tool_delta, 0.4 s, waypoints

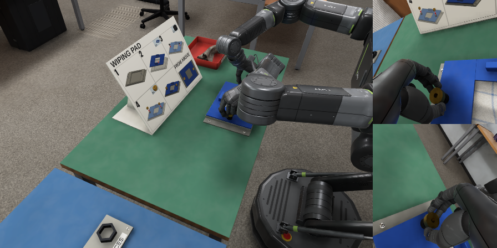R 255 665 913, 0 100 0, 97 0 23, 23, tips 15 27 124, 24 65 126, 6 65 126, -10 40 66, -21 39 59. L 171 666 728, 0 100 0, 97 0 23, 24, tips 15 -28 125, 24 -67 126, 6 -66 125, -10 -40 66, -21 -39 59. Base. Camera 720, 0 71 71, 100 0 0

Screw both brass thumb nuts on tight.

R500499501500500580482t503518496i498491497m500491496r500500495l501500497 L500500501499500580483t501484495i499510497m500509497r500499495l501499495 B500500500
